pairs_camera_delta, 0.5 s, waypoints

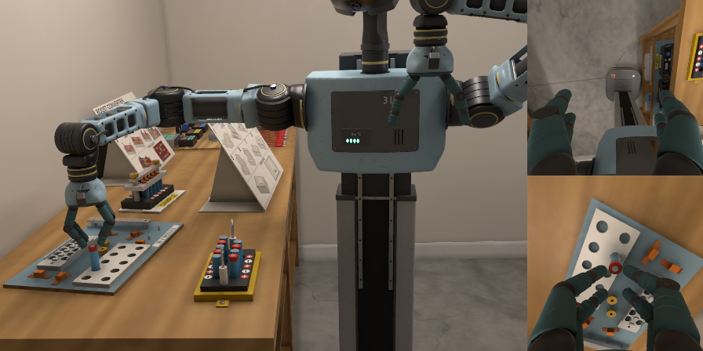R -371 135 1213, 6 96 28, -97 11 -20, 20, tips 19 -18 131, 19 18 131, -19 18 131, -19 -18 131. L 313 -111 1062, 6 96 28, -98 0 21, 112, tips 19 66 131, 19 -66 131, -19 -66 131, -19 66 131. Base. Camera 1390, -5 -96 -28

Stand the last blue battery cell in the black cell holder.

R: position x=+0 y=+10 z=+3 rotation rx=-0.1 ry=+0.0 rz=+0.0 grip=-19 thumb thumb_x=+0 thumb_y=+5 thumb_z=-1 index index_x=+0 index_y=-7 index_z=-2 middle middle_x=+0 middle_y=-8 middle_z=-2 ring ring_x=+0 ring_y=+6 ring_z=-1 | L: position x=+0 y=+0 z=+0 rotation rx=+0.0 ry=+0.0 rz=+0.1 | base forward=+0 left=+0 turn_left=+0.0
